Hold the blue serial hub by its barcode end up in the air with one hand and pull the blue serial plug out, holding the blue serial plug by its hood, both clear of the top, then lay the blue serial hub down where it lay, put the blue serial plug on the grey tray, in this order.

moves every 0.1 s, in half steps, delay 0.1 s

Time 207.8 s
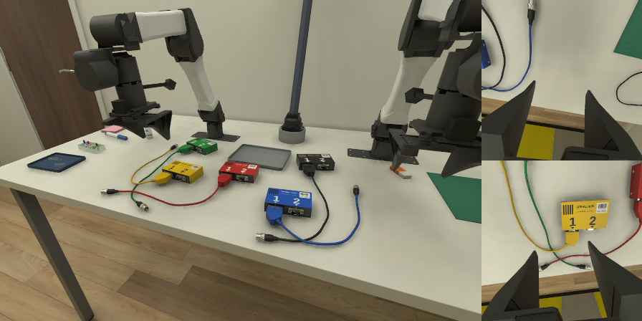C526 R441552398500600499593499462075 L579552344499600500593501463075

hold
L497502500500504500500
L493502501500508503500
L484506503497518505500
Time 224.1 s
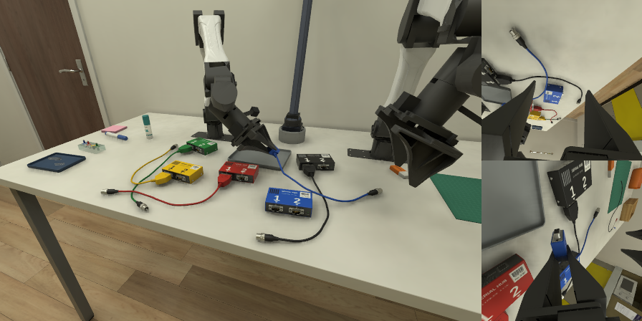C526 R522562400568564464564424486015 L573553345461591512473501404075

R463528591507498508500
R475532581505498506500
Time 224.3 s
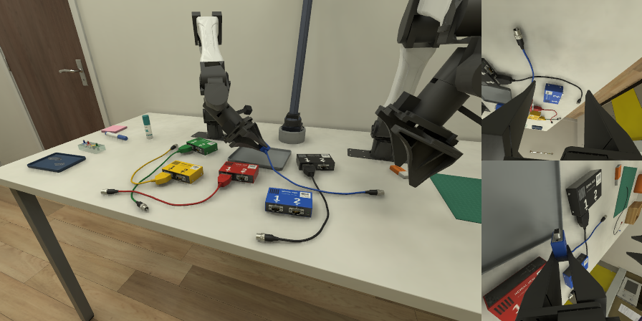C526 R517564409566567466566426485015 L573553345461591512473501404075

R485536564504498505500 L498498501
R493538546504498505500
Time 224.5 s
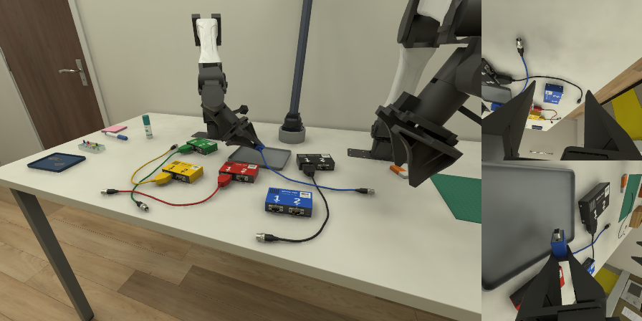C526 R514567416565569467568428484015 L573553345461591512473501404075

R497536527
R498530513
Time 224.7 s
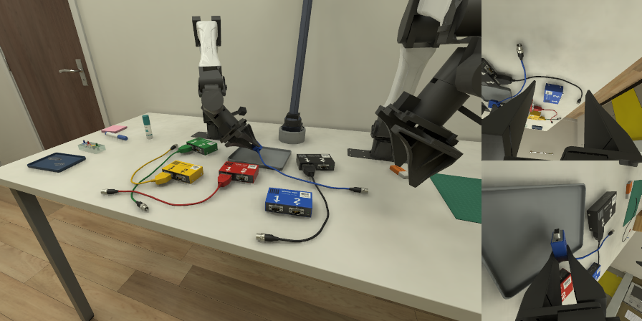C526 R513570421565570469568429483015 L574553345461591512473501404075

R500524506
R498518501
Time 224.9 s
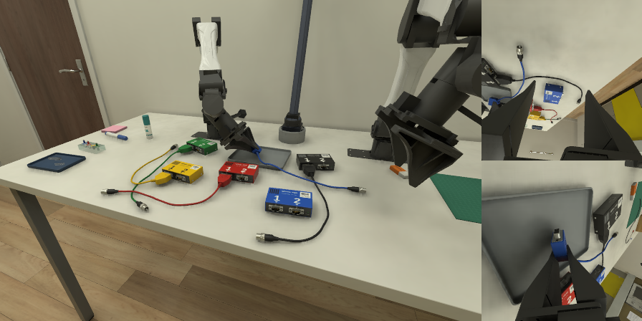C526 R513573423564570469569429483015 L574553345461591512473501404075

R497512500
hold
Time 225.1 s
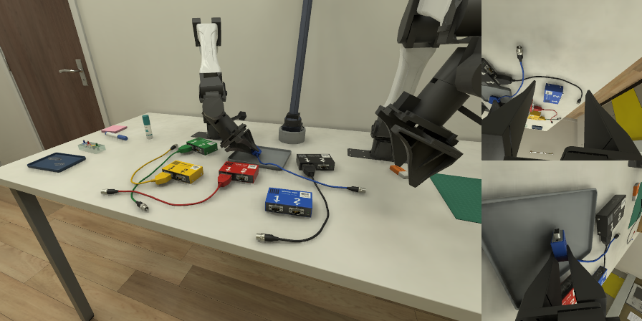C526 R513574423564570469569429483015 L574553345461591512473501404075

hold
hold
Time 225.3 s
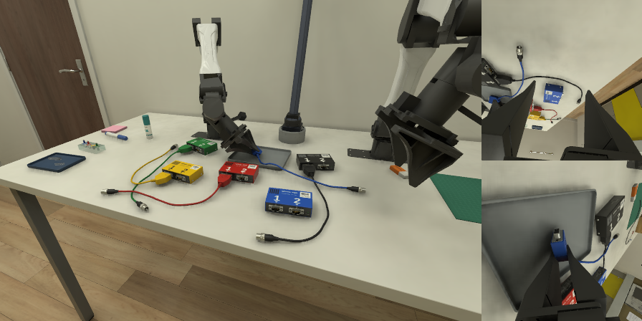C526 R513575423565569469568429483015 L574553345461591512473501404075

R502498499498500504511
R504490499498500504522
R504482499
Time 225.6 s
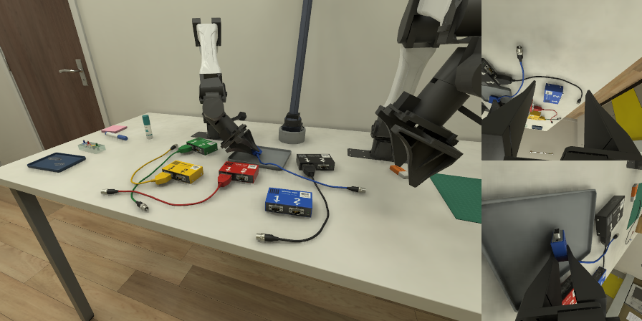C526 R513574423565570470568429484024 L574553345461591512473501404075

R503480500
R497482503
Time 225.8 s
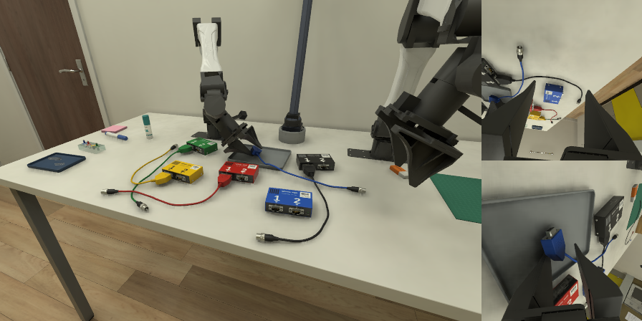C526 R514573423564570469569429484037 L574553345461591512473501404075

R490484504
R481478509
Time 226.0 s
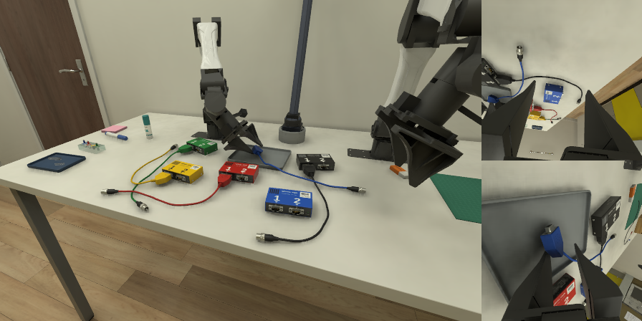C526 R514571423564570469569430484037 L574553345461591512473501404075

R475466511
R471446512
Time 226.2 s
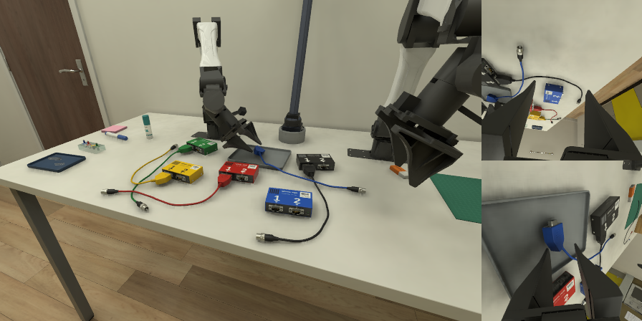C526 R512570424564570469569430484037 L574553345461591512473501404075

R471432509500500500538
R474422507
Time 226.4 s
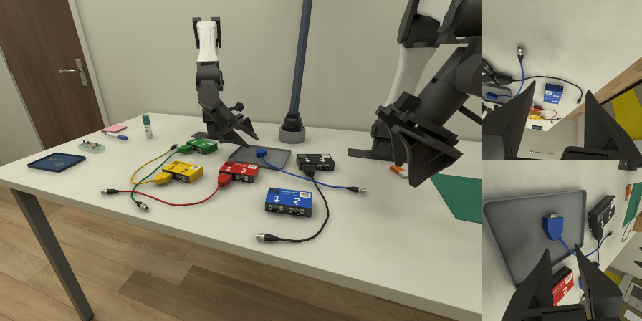C526 R510565425564571469570430484037 L574553345461591512473501404075

R478422506
R484434503
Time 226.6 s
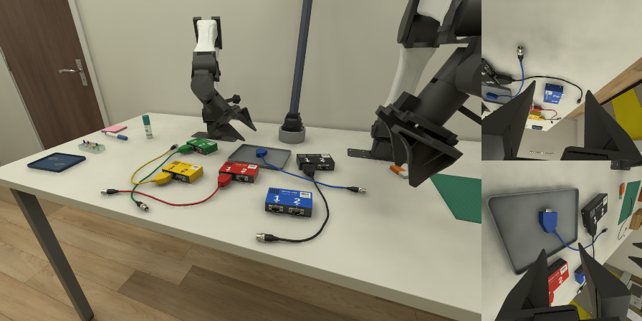C526 R507558425563571468570430483059 L574553345461591512473501404075

R489450502
R493472501
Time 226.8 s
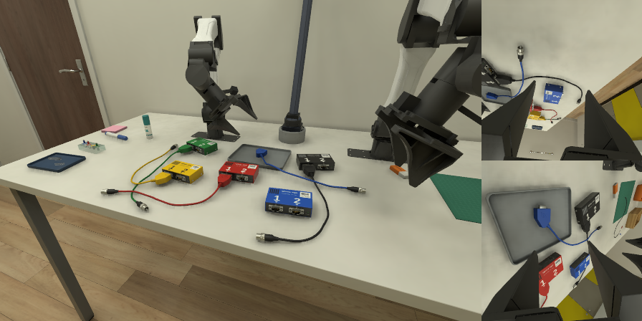C526 R505552425563571468570430483075 L574553345461591512473501404075

hold
hold
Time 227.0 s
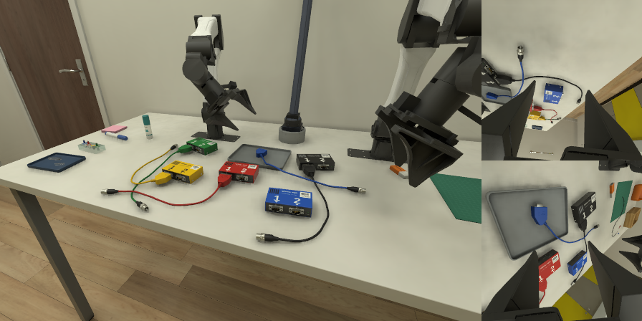C526 R504549425563571469570430483075 L574553345461591512473501404075

hold
hold
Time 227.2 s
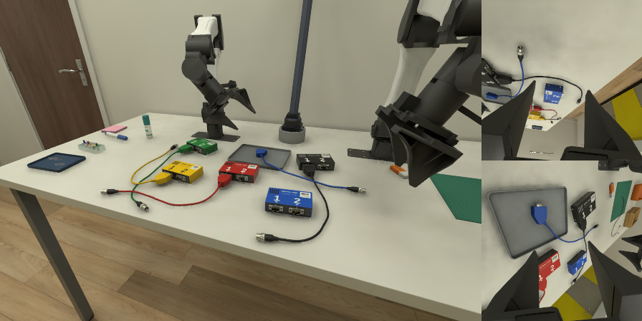C526 R504549425563571469570430483075 L574553345461591512473501404075

hold
hold
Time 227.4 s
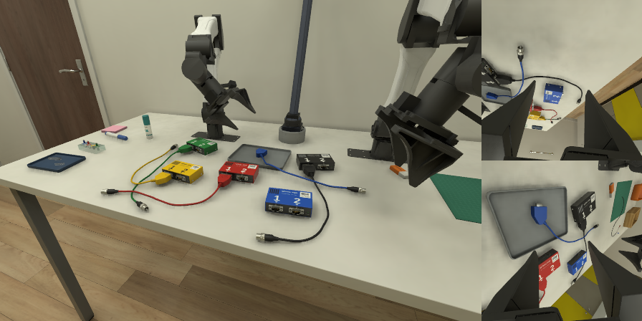C526 R504549425563571468570430483075 L574553345461591512473501404075

hold
hold
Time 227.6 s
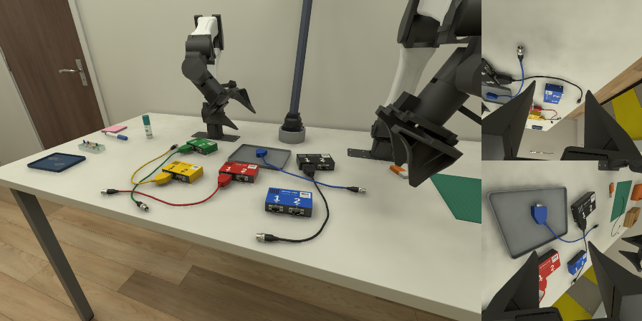C526 R504549425563571468570430483075 L574553345461591512473501404075

hold
hold
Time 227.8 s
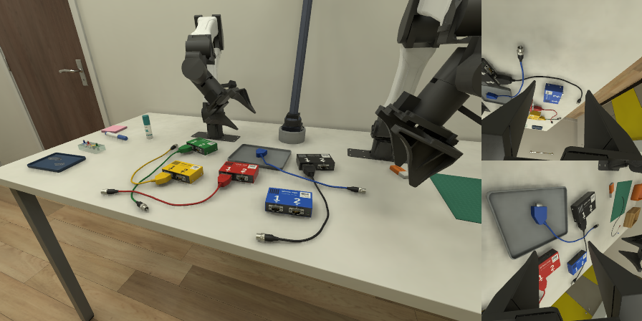C526 R504549425563571468570430483075 L574553345461591512473501404075

done
